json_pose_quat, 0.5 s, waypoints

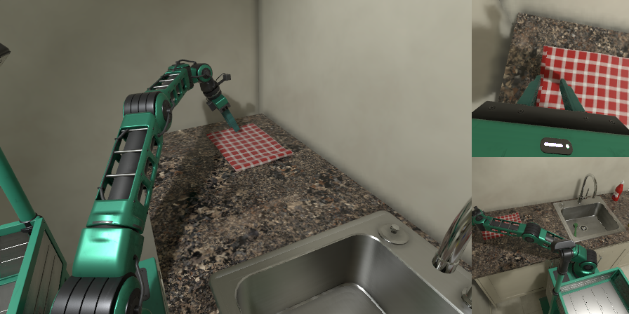R 788 620 938, 44 1 -90, 2 -100 0, 50. Camera 396 -430 1444, 30 81 -51, 92 -38 -5
{"arm": {"position": [0.788, 0.620, 0.938], "rotation": [0.004, -0.974, -0.008, -0.227], "gripper": 0.050}}

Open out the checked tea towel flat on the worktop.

{"arm": {"position": [0.788, 0.611, 0.929], "rotation": [0.002, -0.974, -0.009, -0.226], "gripper": 0.040}}
